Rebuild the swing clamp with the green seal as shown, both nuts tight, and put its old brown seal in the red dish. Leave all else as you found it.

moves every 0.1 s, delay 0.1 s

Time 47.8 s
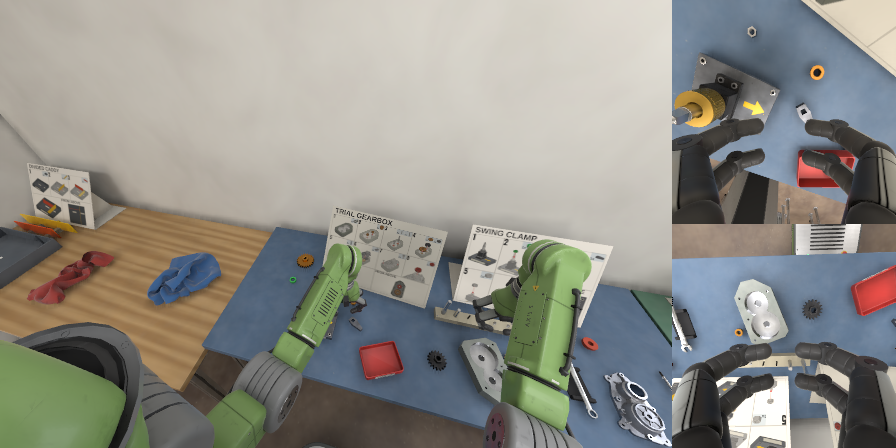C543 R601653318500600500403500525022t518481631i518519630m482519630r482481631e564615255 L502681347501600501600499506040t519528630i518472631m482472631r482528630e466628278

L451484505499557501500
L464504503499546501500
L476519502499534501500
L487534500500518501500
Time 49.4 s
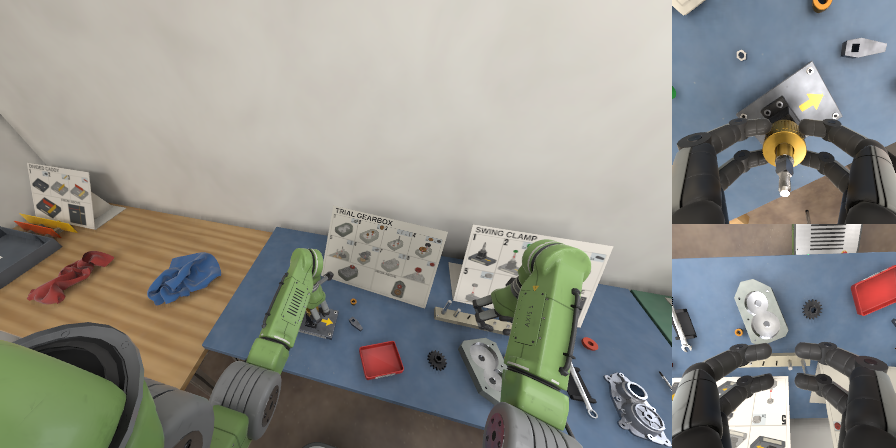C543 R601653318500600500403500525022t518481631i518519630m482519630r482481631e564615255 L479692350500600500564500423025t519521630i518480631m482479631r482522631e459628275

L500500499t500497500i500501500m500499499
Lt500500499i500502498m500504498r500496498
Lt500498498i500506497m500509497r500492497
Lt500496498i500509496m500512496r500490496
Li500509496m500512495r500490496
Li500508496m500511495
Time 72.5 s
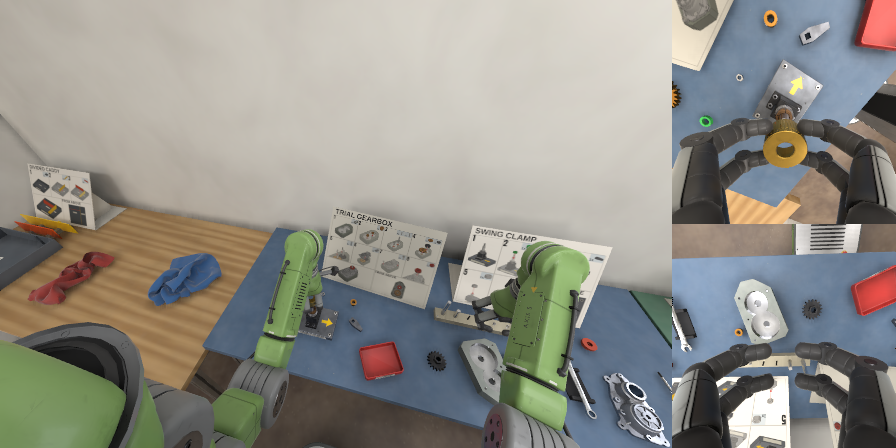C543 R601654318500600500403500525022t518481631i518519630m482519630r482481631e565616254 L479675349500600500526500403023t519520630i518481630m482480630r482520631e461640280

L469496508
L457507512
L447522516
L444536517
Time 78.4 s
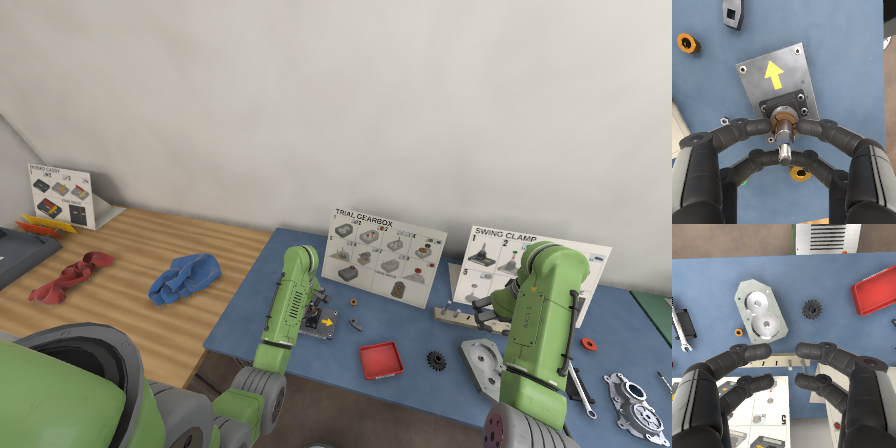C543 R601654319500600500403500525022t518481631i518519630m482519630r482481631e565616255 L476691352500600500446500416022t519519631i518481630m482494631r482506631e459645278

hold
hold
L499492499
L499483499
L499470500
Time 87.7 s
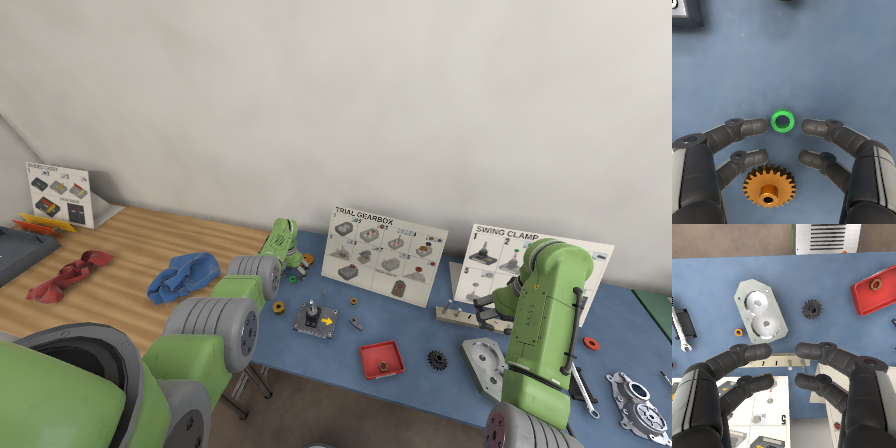C543 R601652318500600500403500525022t518481631i518519630m482519630r482481631e565614254 L456705396500600500403500525032t519524631i518476631m482476630r482524630e454610325

hold
hold
hold
L500493497501507500500
L500488496501516500500e500526482
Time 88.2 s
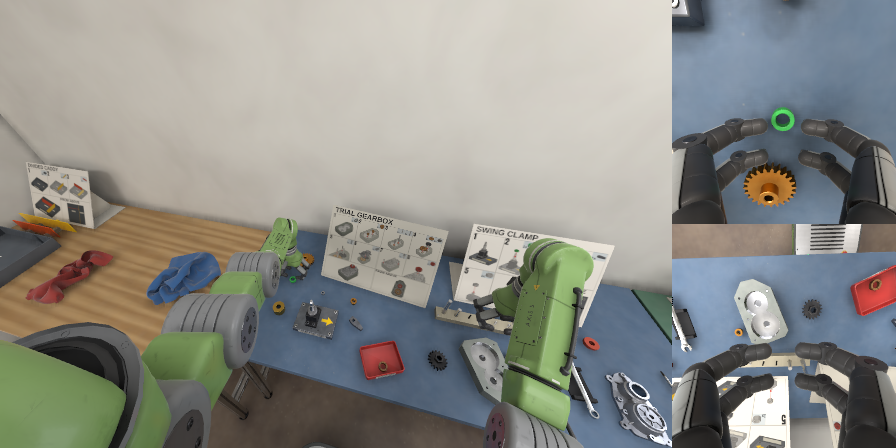C543 R601652318500600500403500525022t518481631i518519630m482519630r482481631e565614254 L456705396500600500403500526032t519524631i518476631m482476630r482524630e455609326

L500488493500530500500e501522485
L501490494500542500500e501511491
L501496492500551500500e501509493
L501498492500554501500e501508493
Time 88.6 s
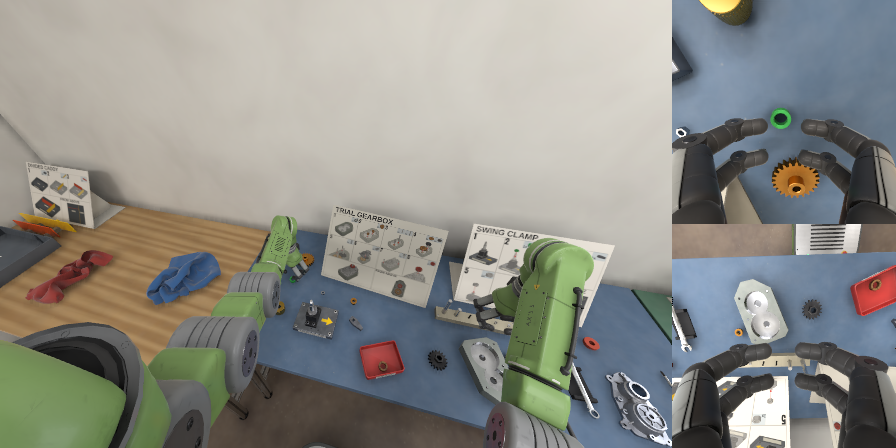C543 R601652318500600500403500525022t518481631i518519630m482519630r482481631e565614254 L456701394500600501425500567032t519524631i518476631m482476630r482524630e455618319

L502499490500555501500
L503499489500555500500
L502499489500556500500
L502499490500556500500
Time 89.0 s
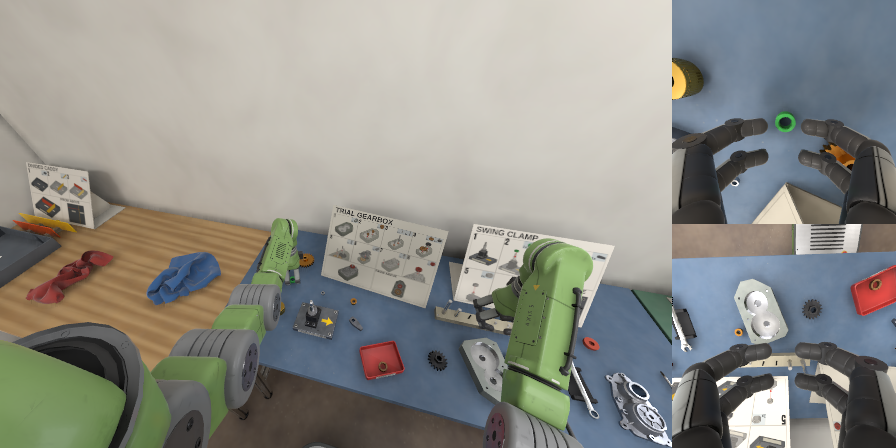C543 R601652318500600500403500525022t518481631i518519630m482519630r482481631e565614254 L457701391500600501494499600032t519524631i518476631m482476630r482524630e455623315

L501500491500555501500
L501502492500554501500
L501510494499546500500
L501517496499536500500
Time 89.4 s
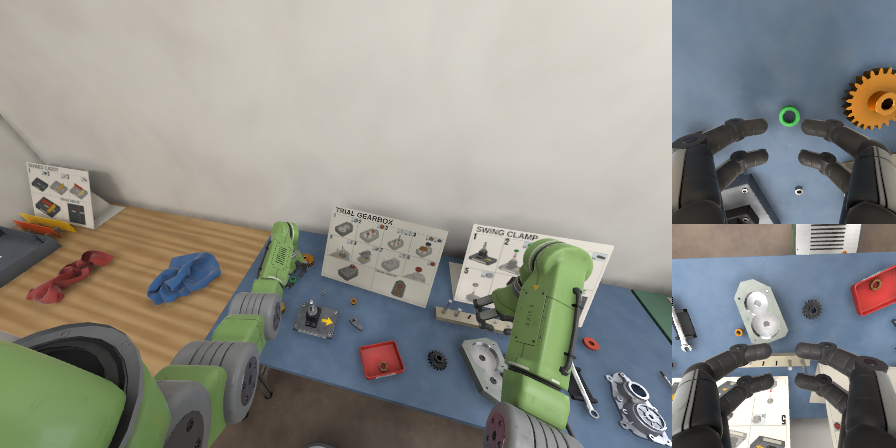C543 R601652318500600500403500525022t518481631i518519630m482519630r482481631e565614254 L457702388500600501565499576032t519524631i518476631m482476630r482524630e455626311

L500519497500521500500
L500515498501510500500
L499509498
L499503499t500497500i500503500m500503500r500497500
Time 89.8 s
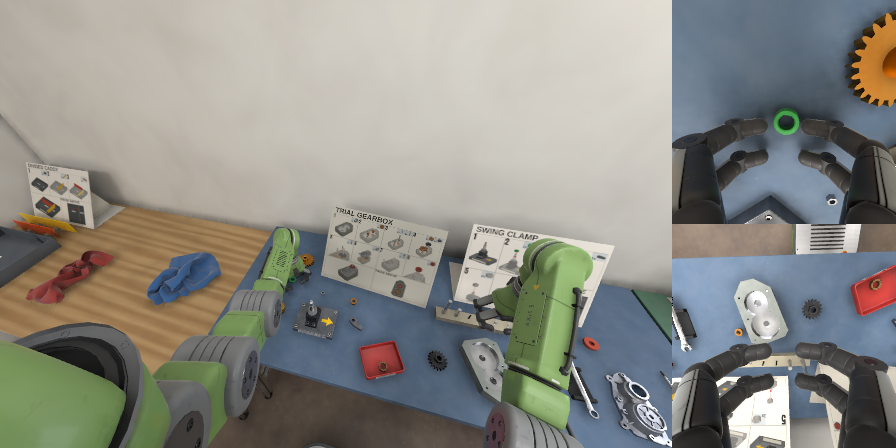C543 R601652318500600500403500525022t518481631i518519630m482519630r482481631e565614254 L458709387500600500583500555032t519524631i518476631m482476630r482524630e455625312

Lt500495500i500505500m500505500r500495500
L500499499t500495500i500505500
Li500505500m500505500r500495500
Lt500502500i500501500m500505500r500495500
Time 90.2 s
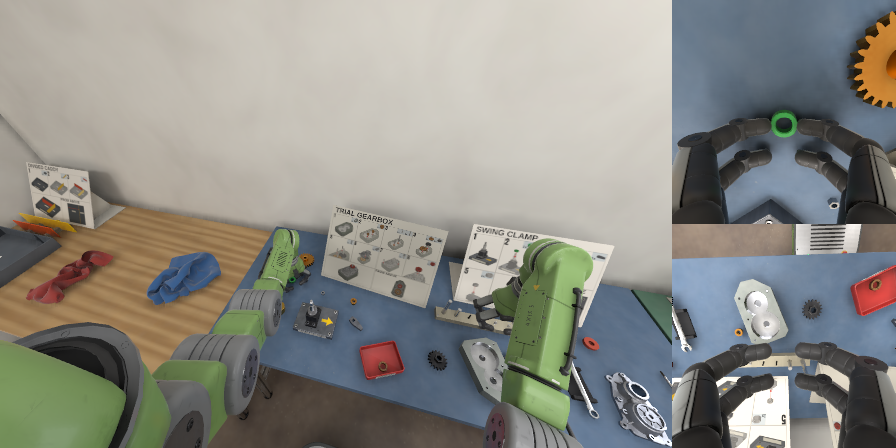C543 R601652318500600500403500525022t518481631i518519630m482519630r482481631e565614254 L457710387500600500583500556024t519519631i518480631m482480630r482519630e455625313

Lm500505500r500495500
Li500500499m500505500r500495500
Lm500505500r500495500
Lm500505500r500495500
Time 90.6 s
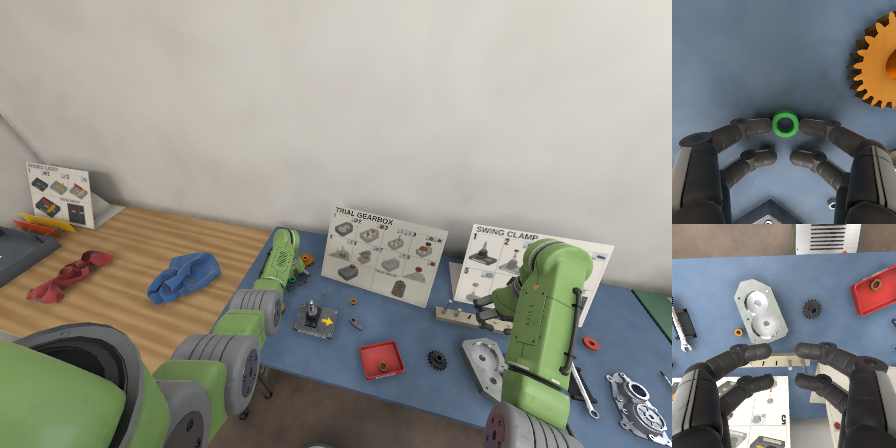C543 R601652318500600500403500525022t518481631i518519630m482519630r482481631e565614254 L457710387500600501583500556025t519522631i518480631m482486630r482514630e455625313

L500499498m500505500r500495500
Lm500505500r500495500
Lm500505500r500495500
Lm500505500r500496500
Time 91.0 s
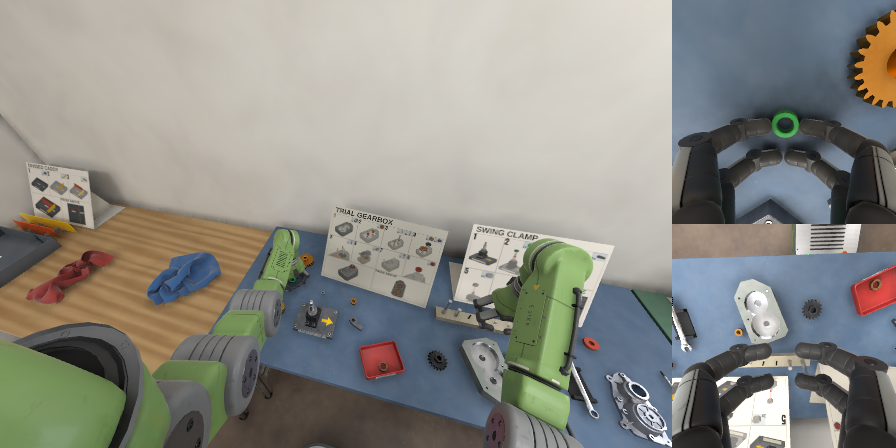C543 R601652318500600500403500525022t518481631i518519630m482519630r482481631e565614254 L458710387500600500583500556025t519522631i518480630m482492631r482508631e455625313

Lt500494498i500504499m500502498r500497498
Lt500494500i500502501m500502500r500497500
Lt500497500i500500501m500501499r500499499
Lt500497499i500504498m500505498r500496498
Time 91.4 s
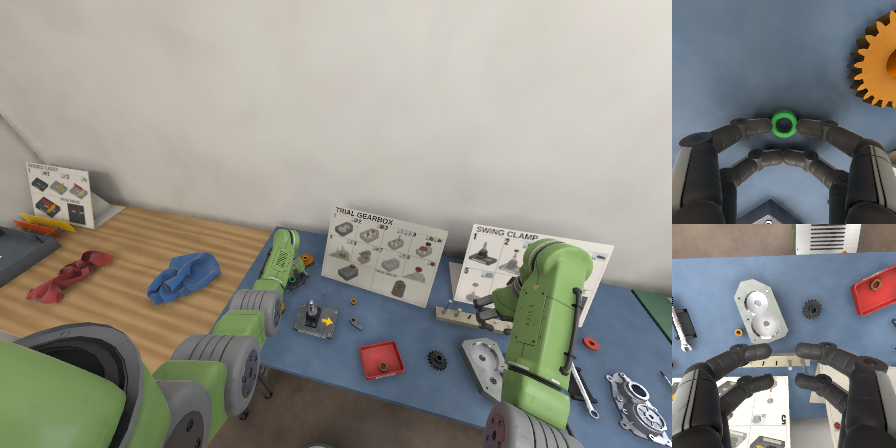C543 R601652318500600500403500525022t518481631i518519630m482519630r482481631e565614254 L458710387500600501583500556023t519518631i518480631m482493631r482506631e455625313

Li500506497m500506497r500495497
Lt500496498i500507497m500506497r500494497
hold
Li500505498
hold
L501498498
hold
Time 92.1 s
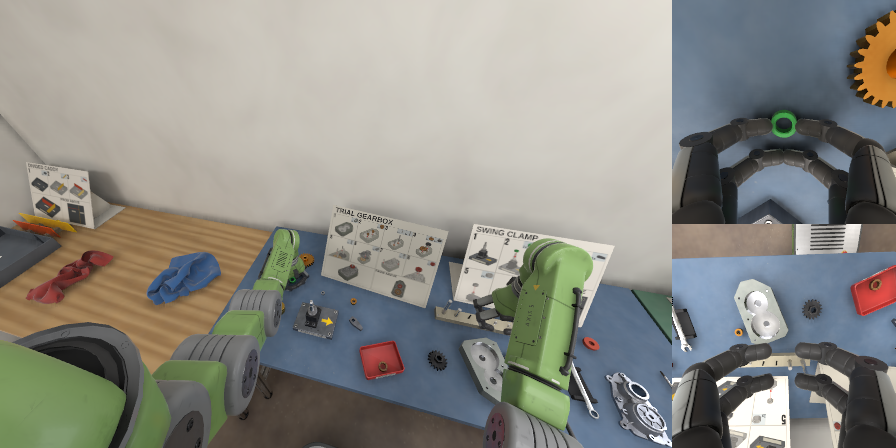C543 R601652318500600500403500525022t518481631i518519630m482519630r482481631e565614254 L457710387500600501583500556022t519518631i518481630m482494631r482506631e455625313

L500499498
hold
hold
L500492499
L500484498
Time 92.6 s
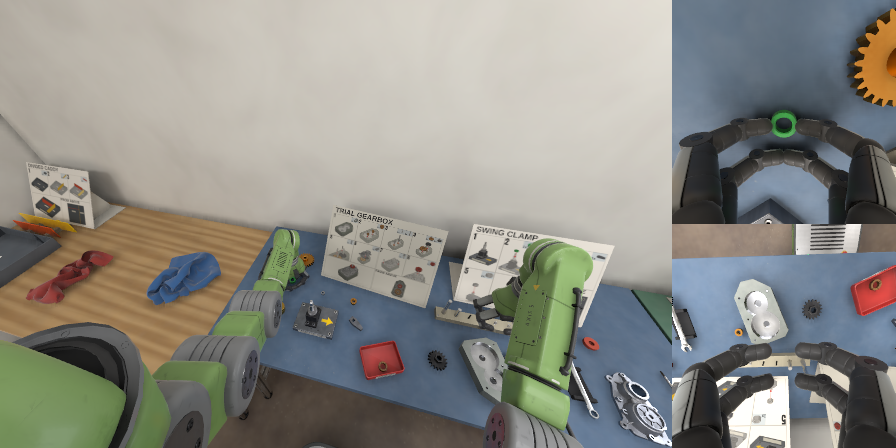C543 R601652318500600500403500525022t518481631i518519630m482519630r482481631e565614254 L458710387500600501583500556022t519518631i518481630m482494631r482506631e455625312

L502472495
L505461489
L512450479
L518445467
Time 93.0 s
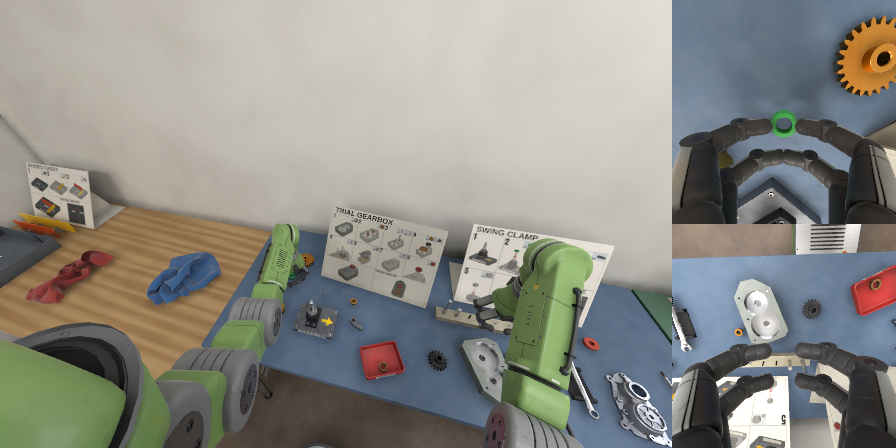C543 R601652318500600500403500525022t518481631i518519630m482519630r482481631e565614254 L459700385500600501583499556022t519518631i518481630m482494631r482506631e456628307

L525446455
L530450448
L532462444
L532475444
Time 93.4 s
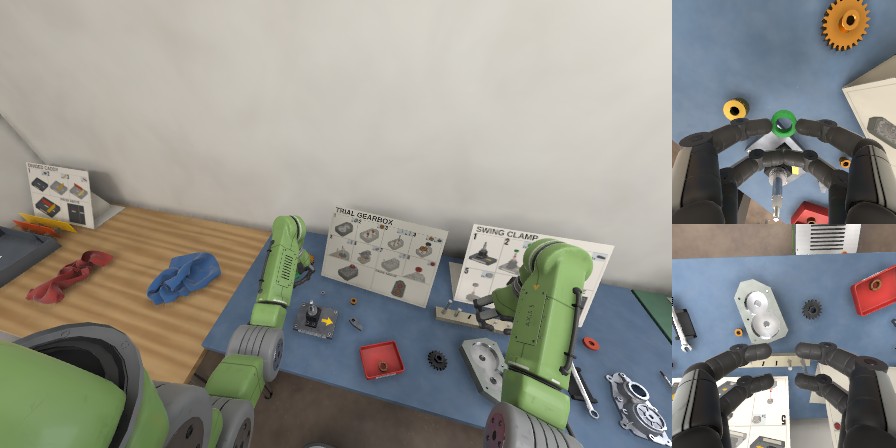C543 R601652318500600500403500525022t518481631i518519630m482519630r482481631e565614254 L468678369500600503583499556022t519518631i518481630m482494631r482506631e458632293

L529488449
L524496458
L517503470
L511506481
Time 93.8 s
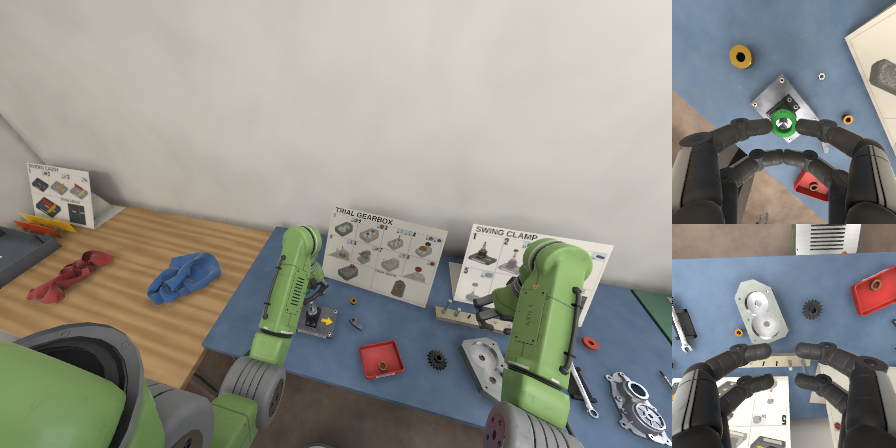C543 R601652319500600500403500525022t518481631i518519630m482519630r482481631e565614255 L479671350500600502583499556022t519518631i518481630m482494631r482506631e460633278

L505505491
L501502496
hold
hold
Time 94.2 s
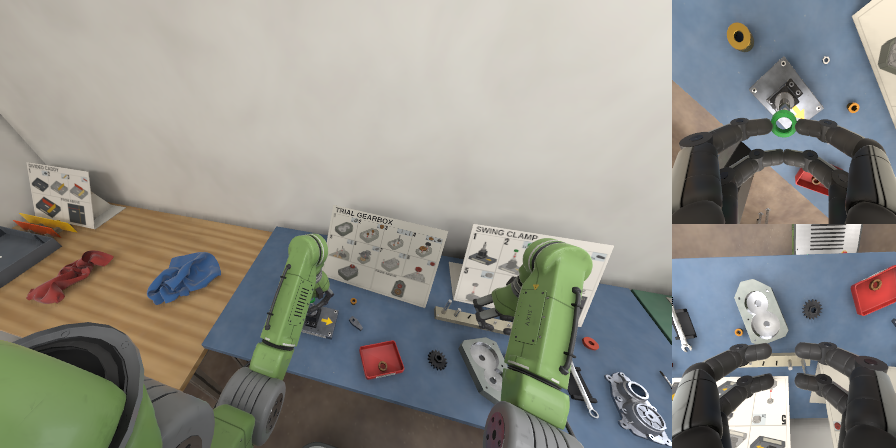C543 R601652319500600500403500525022t518481631i518519630m482519630r482481631e565614255 L482673344500600501583500556022t519518631i518481630m482494631r482506631e460635274

hold
L499503500
L499507501
L499510501
L500511500
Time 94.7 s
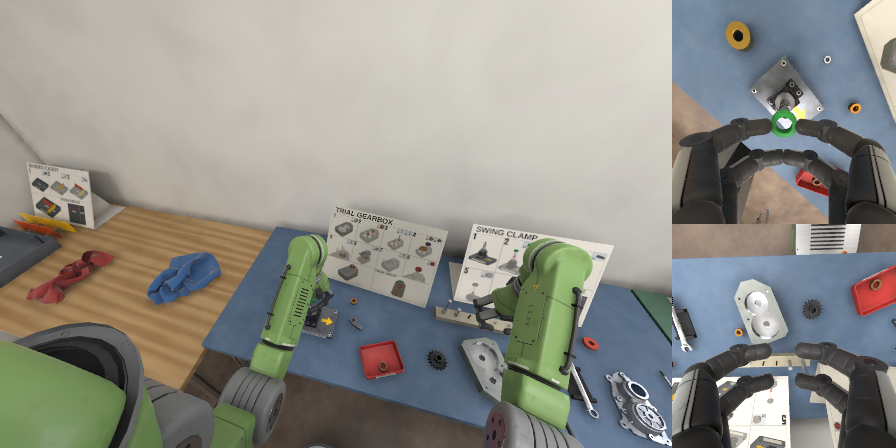C543 R601652318500600500403500525022t518481631i518519630m482519630r482481631e565614255 L482674345500600500583500556022t519518631i518481630m482494631r482506631e460635274

L500513499
L500514499
L499515499
L499516499
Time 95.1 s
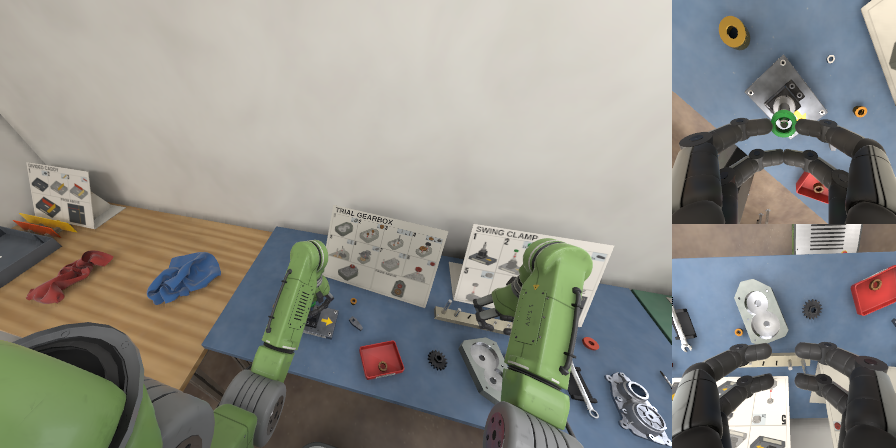C543 R601652318500600500403500525022t518481631i518519630m482519630r482481631e565614255 L482680345500600500583500556022t519518631i518481630m482494631r482506631e460638274

L499516499
L499516499
L500514498
L500511498t500497499i500504498m500504498r500496498
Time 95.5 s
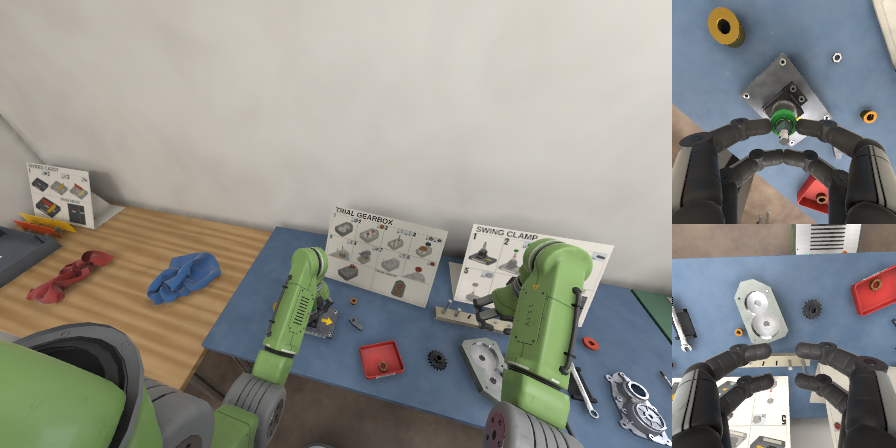C543 R601652318500600500403500525022t518481631i518519630m482519630r482481631e565614255 L482686345500600500583500556022t519518631i518481630m482494631r482506631e460641273

Lt500499500i500501500m500502500r500499500e500492499
Lt500501500i500499500m500499500r500501500e499491500
Lt500501500i500499500r500501500
Lt500502499i500498499m500498499r500502499e499493501
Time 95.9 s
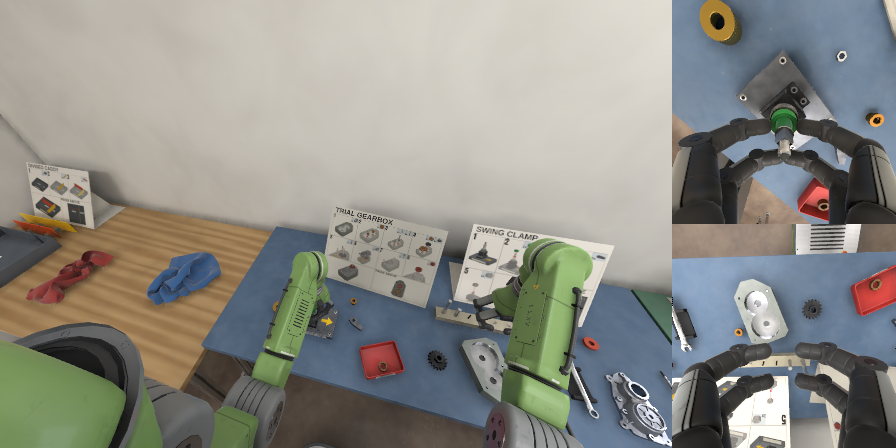C543 R601652318500600500403500525022t518481631i518519630m482519630r482481631e565614255 L482689345500600500583500556023t519519631i518480631m482493631r482507631e460641272

Lt500502500i500497500m500497500r500502500e501494501
Lt500505500i500494500m500493500r500507500
Lt500507501i500492501m500484500r500516500
Lt500503500i500495501
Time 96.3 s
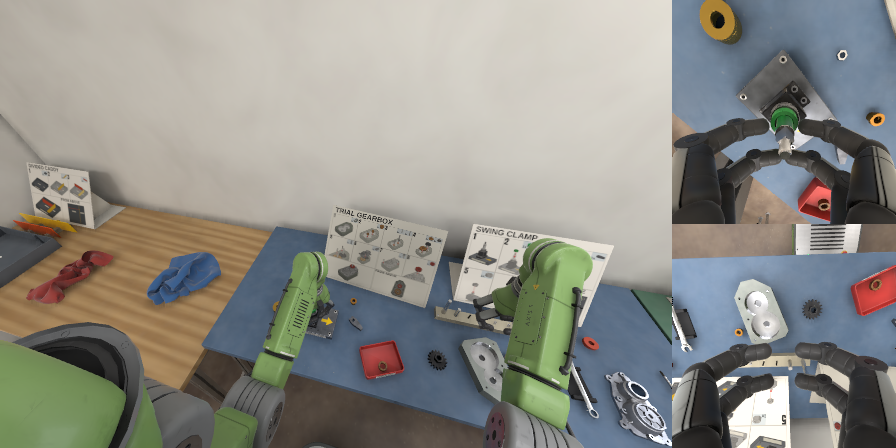C543 R601652318500600500403500525022t518481631i518519630m482519630r482481631e565614255 L482689345500600500583500556030t519522631i518477630m482490631r482510631e460641272

Li500499500
Lt500498499i500502500
Li500504500m500499500
hold
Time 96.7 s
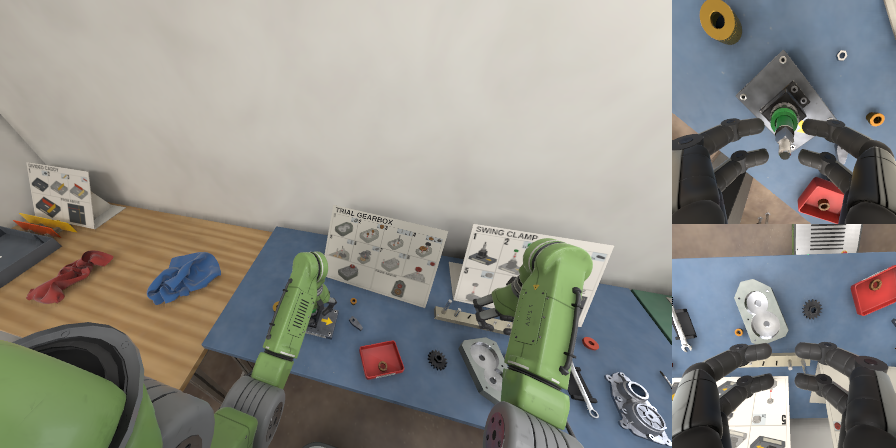C543 R601652318500600500403500525022t518481631i518519630m482519630r482481631e565614255 L482689345500600500583500556035t519524631i518474631m482476631r482524631e460641272

hold
L499493499
L499485499t500503500i500497500m500497500r500503500
L500472500t500504500i500496500m500496500r500504500
L499463500500499500500
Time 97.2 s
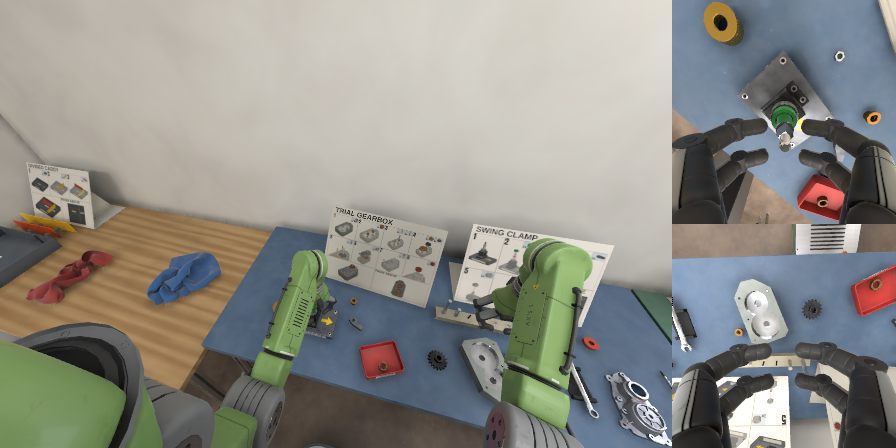C543 R601652318500600500403500525022t518481631i518519630m482519630r482481631e565614255 L482687345500600501583500556034t519525630i518475631m482476631r482525631e460640272

L497463500499493500500
L494472501499485500500
L488484504499470500500
L480494507500456500500
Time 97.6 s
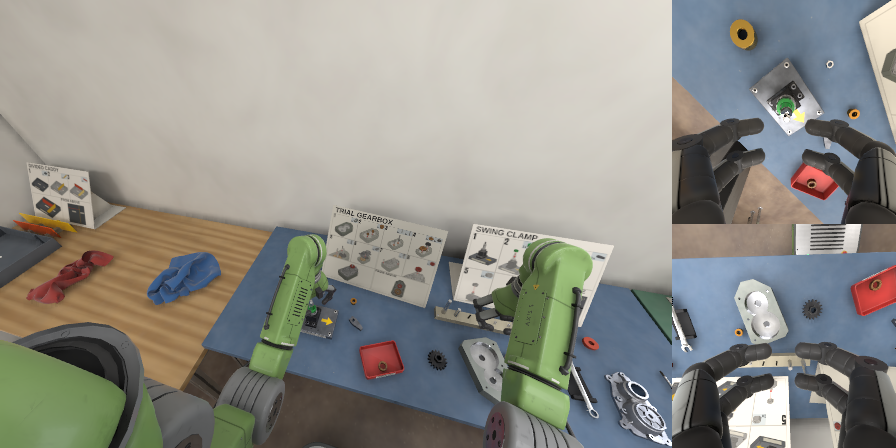C543 R601652318500600500403500525022t518481631i518519630m482519630r482481631e565614255 L481673345500600501577500564040t519528630i518472631m482472631r482528631e460634275

L473499510500447500500
L466501512500443500500
L461506514500442500500
L459514515500442500500
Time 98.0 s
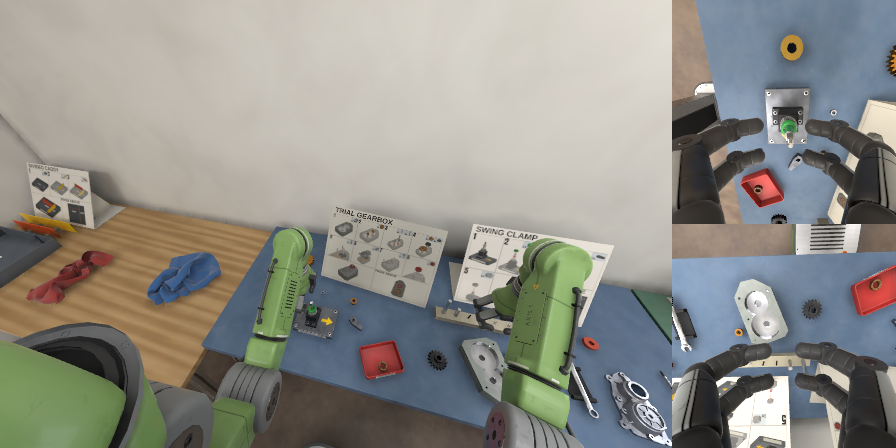C543 R601652318500600500403500525022t518481631i518519630m482519630r482481631e565614255 L471672349500600500518500598040t519528630i518472631m482472631r482528631e458636278

L460529515500442500500
L463541514500442501500
L469548511500444501500
L476546509501449500500
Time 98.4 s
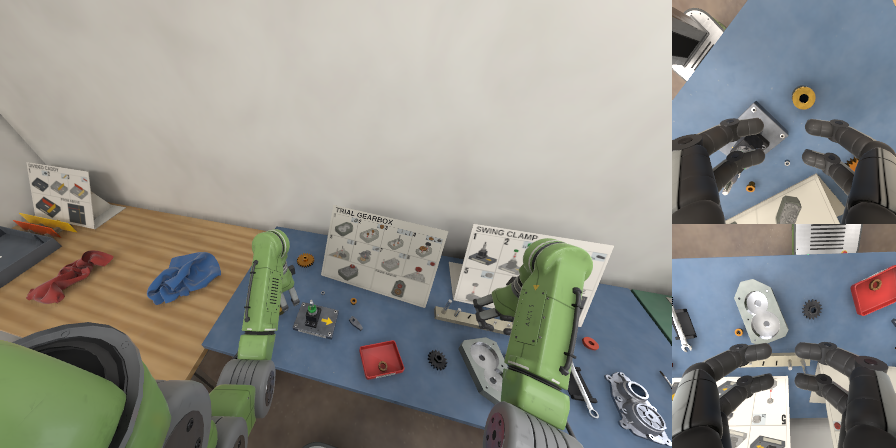C543 R601652318500600500403500525022t518481631i518519630m482519630r482481631e565614255 L455683356500600499440501580040t519528630i518472631m482472631r482528631e454643283

L484535505502461500500
L491522502502474501500
L496510500501487501500
hold
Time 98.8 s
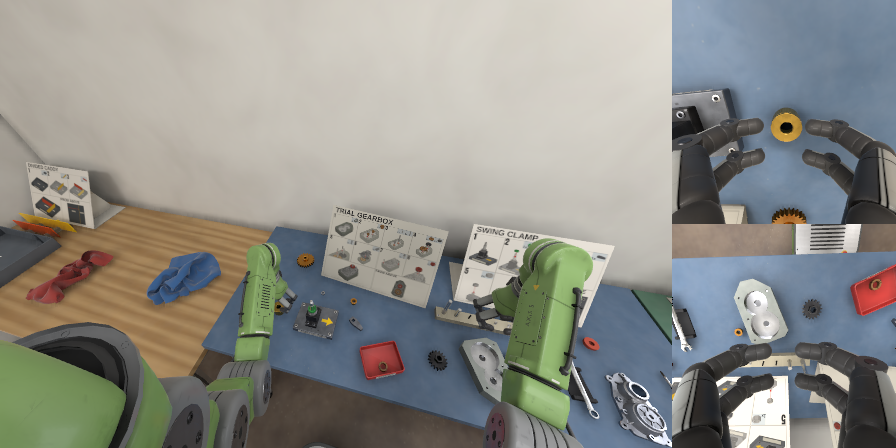C543 R601652318500600500403500525022t518481631i518519630m482519630r482481631e565614254 L448698359500600500406500534040t519528630i518472631m482472631r482528631e452646282

L500500499
L500500499
hold
hold
L500503500
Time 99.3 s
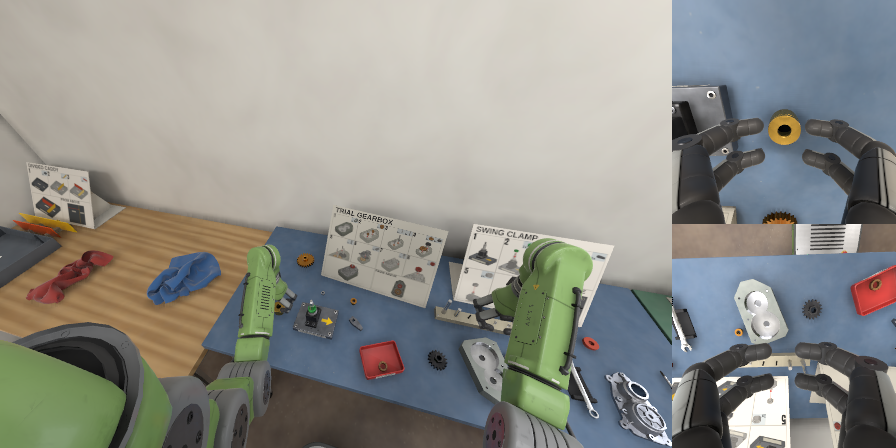C543 R601652318500600500403500525022t518481631i518519630m482519630r482481631e565614255 L447699359500600500405500530040t519528630i518472631m482472631r482528631e452646282

L500508500
L499516500
L499520499
L500518499
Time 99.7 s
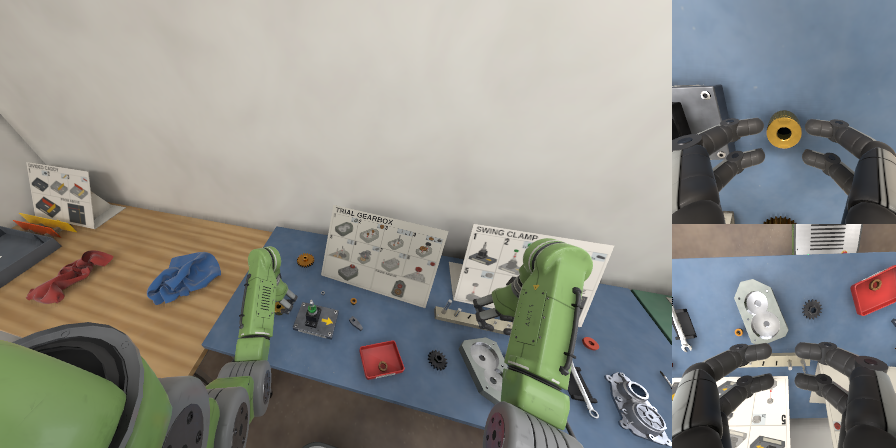C543 R601652318500600500403500525022t518481631i518519630m482519630r482481631e565614255 L447702360500600500405500530040t519528630i518472631m482472631r482528631e452646283

L500512500
L500507499
hold
L500500498
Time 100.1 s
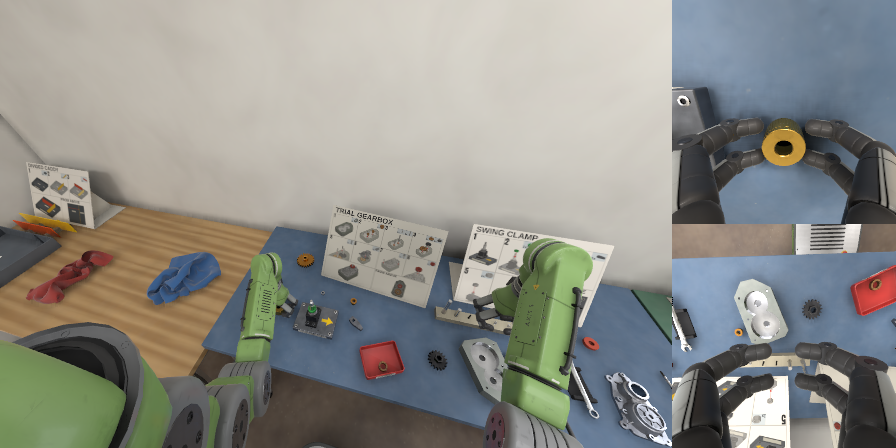C543 R601652318500600500403500525022t518481631i518519630m482519630r482481631e565614254 L447708359500600500405500530040t519528630i518472631m482472631r482528631e452646282

L500500499
hold
Lt500495500i500503499m500503499r500497499
Lt500493500i500506499m500505499r500494499
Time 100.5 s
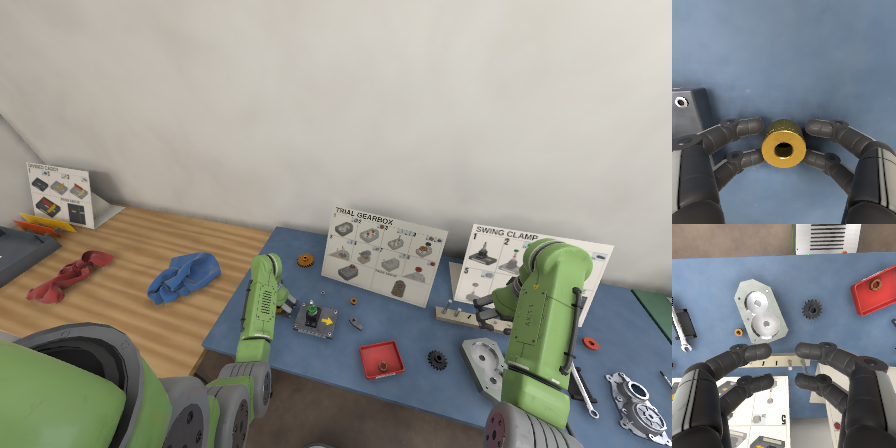C543 R601652318500600500403500525022t518481631i518519630m482519630r482481631e565614255 L447709359500600500405500530040t519528630i518472631m482472631r482528631e452647282

Lm500505500r500495500
Li500505500m500505500r500495500
Li500505500m500505500r500495500
Li500505500m500505500r500495500
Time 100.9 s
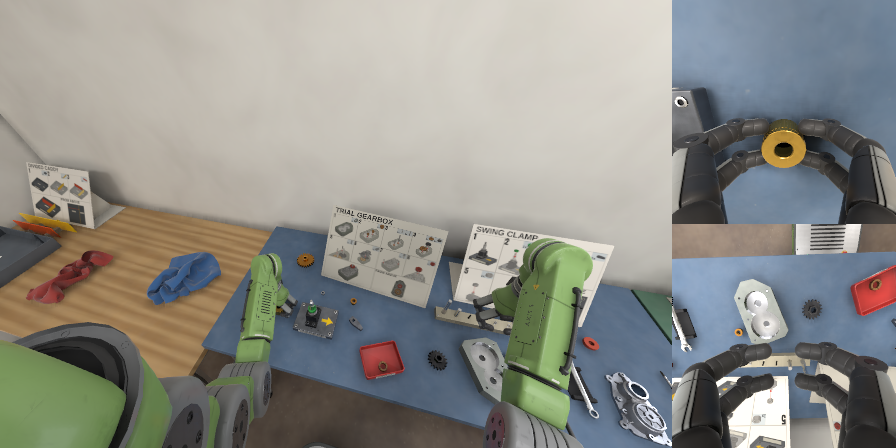C543 R601652318500600500403500525022t518481631i518519630m482519630r482481631e565614255 L447709359500600500405500530027t519521630i518478630m482478630r482522631e452647282

Lt500498500i500505500m500499500r500495500
Lt500497500i500499500m500499500r500501500
Lt500500499i500502499m500503499r500497499
Lt500498498i500507496m500509496r500493496
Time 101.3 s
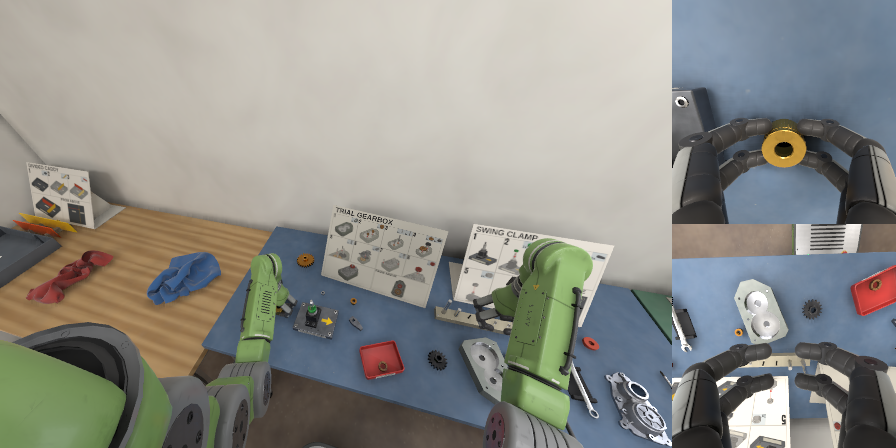C543 R601652318500600500403500525022t518481631i518519630m482519630r482481631e565614255 L447709359500600500405500530024t519520631i518480631m482478631r482520631e452647282

Lt500496497i500511495m500511495r500490495
Li500510496m500510496
Lr500489495
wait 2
L500493499i500510495m500510495
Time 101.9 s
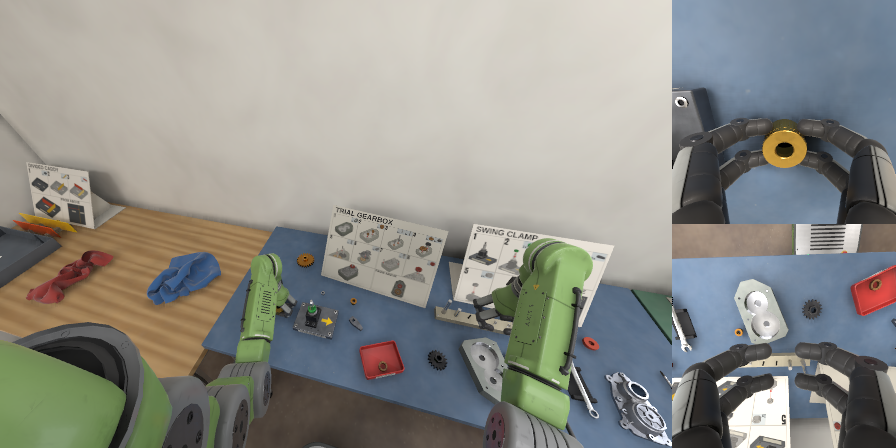C543 R601652318500600500403500525022t518481631i518519630m482519630r482481631e565614255 L447709359500600500405500530023t519520630i518481630m482480630r482520631e452647282

L500485499500498500500r500488494
L503470499500491500500i500511495m500511495
L506458497500482500500r500487494
L512448495500467500500t499494497i500512494m500512494r500486493
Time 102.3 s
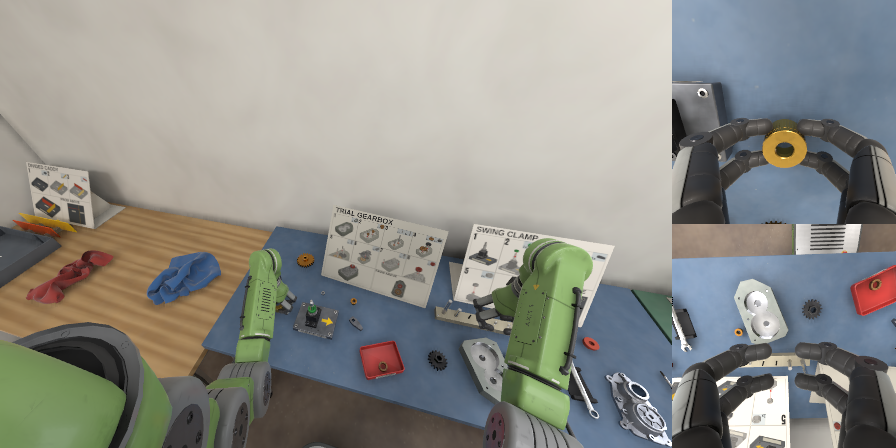C543 R601652318500600500403500525022t518481631i518519630m482519630r482481631e565614254 L448701359500600500403500522023t519520630i518481630m482480630r482520631e452646282

L518445493500456500500i500513494m500513494r500485493
L522451493500454499500r500486493
L523460493499458499500
L524467492499460499500
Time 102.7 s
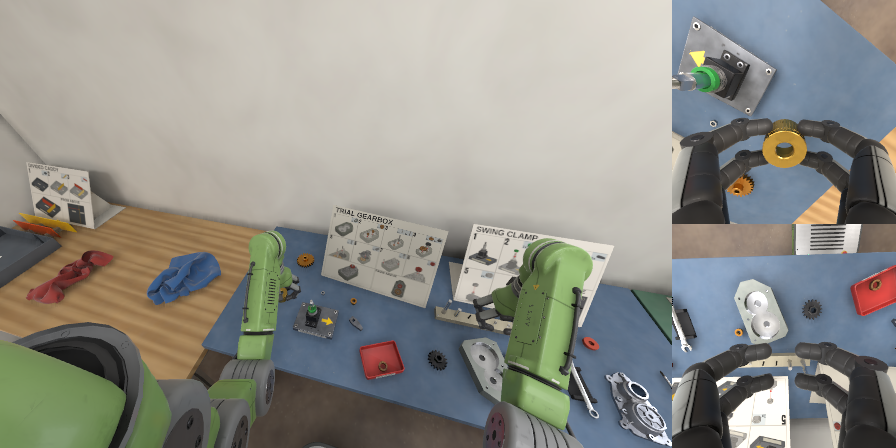C543 R601652318500600500403500525022t518481631i518519630m482519630r482481631e565614255 L455681357500600501406500466023t518520630i518481631m482480631r482520631e453644283

L530473491499455500500
L535479488499448500500
L536487487499444499500
L533494489500444499500
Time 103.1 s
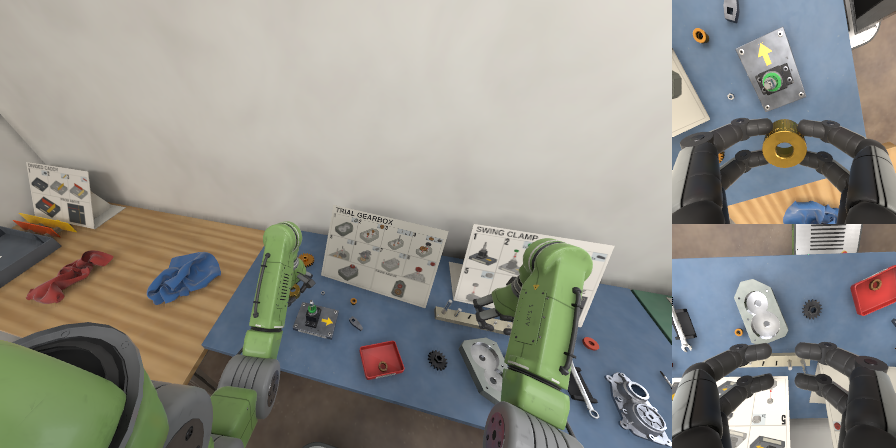C543 R601652318500600500403500525022t518481631i518519630m482519630r482481631e565614255 L467671353499600500448500415023t518520630i518481631m482480631r482520631e457637282

L527499491500446499500
L521500493500450499500
L513503494500462499500
L508505496500476500500e502503499
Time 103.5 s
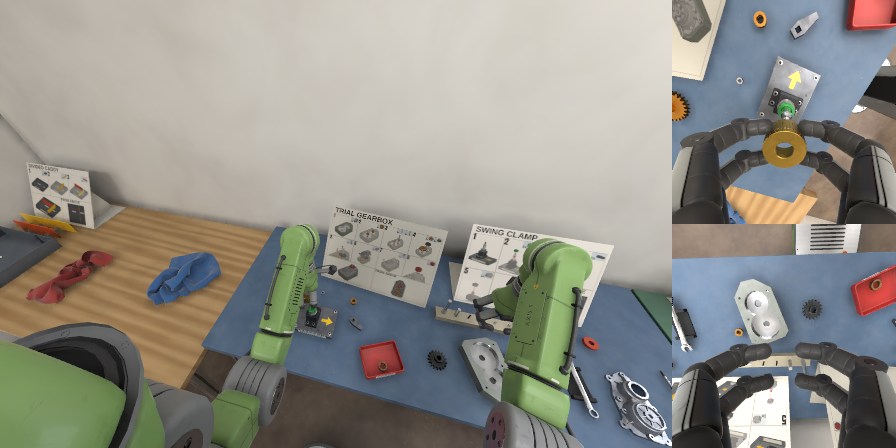C543 R601652318500600500403500525022t518481631i518519630m482519630r482481631e565614255 L478670350500600500518500402023t518520630i518481631m482480631r482520631e460636280

L503504498500488500500e501501500
Le500499500
L499499499
hold
